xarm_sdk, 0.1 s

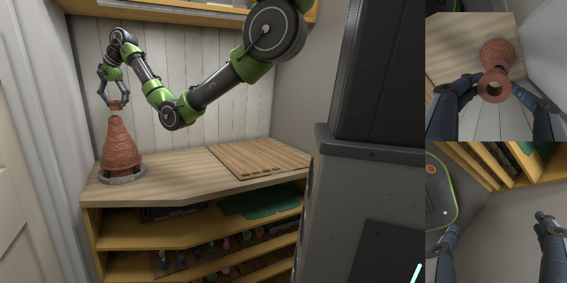R 310 -107 738, 45 8 -89, 89 -4 45, 126, tips 0 -75 146, 12 74 147, -12 74 147. L 155 837 1132, 0 0 -100, -32 95 0, 37, tips 0 27 144, 12 -28 146, -12 -28 146. Base. Camera -437 160 1239, 87 37 -32, 39 -92 0
right.set_servo_cartesian([309.9, -107.4, 737.7, 153.4, -5.3, 90.1])
right.set_gripper_position(850)
right.move_thumb(0.0, -74.9, 145.6)
right.move_index(11.5, 73.7, 146.7)
right.move_middle(-11.5, 73.7, 146.7)
left.set_servo_cartesian([154.7, 837.1, 1132.1, 179.9, 0.0, -161.5])
left.set_gripper_position(251)
left.move_thumb(0.0, 26.7, 144.3)
left.move_index(11.5, -27.5, 146.3)
left.move_middle(-11.5, -27.8, 146.1)
base.move(0.0, 0.0, 0.0)

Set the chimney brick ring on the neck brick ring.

right.set_servo_cartesian([309.7, -107.3, 737.7, 153.4, -5.4, 90.1])
right.move_index(11.5, 73.6, 146.8)
right.move_middle(-11.5, 73.6, 146.8)
left.set_servo_cartesian([145.6, 839.4, 1121.7, 182.2, -0.3, -161.5])
left.set_gripper_position(152)
left.move_thumb(0.0, 4.2, 137.0)
left.move_index(11.5, -7.0, 140.3)
left.move_middle(-11.5, -7.3, 140.1)
